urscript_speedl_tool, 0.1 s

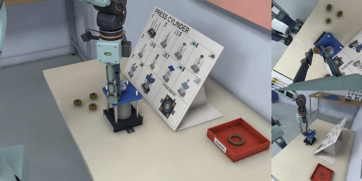R -69 533 829, 0 100 1, 18 -1 98, 34. Base. Camera 1474, -1 54 84, 100 1 0

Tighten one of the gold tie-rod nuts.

speedl(in_tool([0.000, 0.000, 0.000, -0.01, 0.01, -2.05]), a=5)
rq_move(193)
set_base([0.000, 0.000, 0.00])
